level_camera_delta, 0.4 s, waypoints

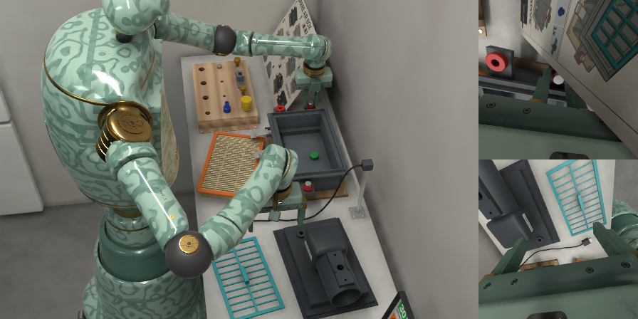R 78 1177 928, 1 100 0, -99 1 -13, 110. L 219 1291 1510, 0 100 -1, 99 0 12, 24. Base. Camera 1397, -1 72 70, 100 1 0

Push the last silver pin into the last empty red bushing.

R500500500 L494426504500500500500
